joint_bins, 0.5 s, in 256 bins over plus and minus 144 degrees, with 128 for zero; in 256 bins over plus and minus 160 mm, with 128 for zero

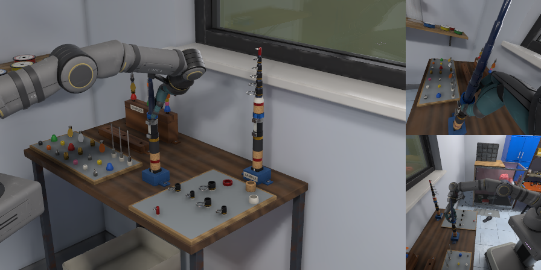R joints 33 68 9 38 37 79 -58, 593 -138 206, -23 40 -89, 87 50 0, 15, tips 13 19 105, 13 57 105, 5 36 61. Torso joints 563. Base. Camera -677 -905 748, 83 41 -38, 43 -90 -2

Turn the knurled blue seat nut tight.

129 104 128 171 144 88 136 0 128 128 128 128 127 128 128 128 125 128 128 128 128
